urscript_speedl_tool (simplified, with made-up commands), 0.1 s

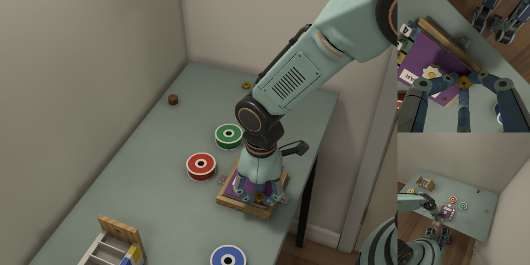R 70 767 572, 0 100 0, -25 0 -97, 19, tips 0 -17 146, 16 9 146, -15 9 147. Base. Camera 816, -6 70 71, 100 8 0

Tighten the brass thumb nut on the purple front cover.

speedl(in_tool([0.000, 0.000, 0.000, 0.01, 0.00, 2.04]), a=5)
rq_move(247)
set_thumb([0.000, 0.000, 0.000])
set_index([0.000, 0.000, 0.000])
set_middle([0.000, 0.000, 0.000])
set_base([0.000, 0.000, 0.00])
